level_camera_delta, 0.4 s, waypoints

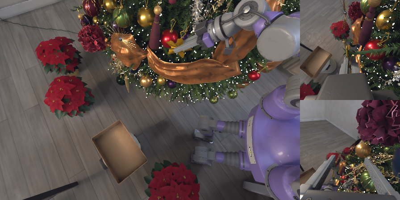R 208 71 419, -85 43 32, 29 -13 95, 80. L 126 432 387, -61 77 20, 31 0 95, 6. Camera 1356, 5 93 38, 100 -5 0

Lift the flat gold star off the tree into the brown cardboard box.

R500500500 L487494460500499500501
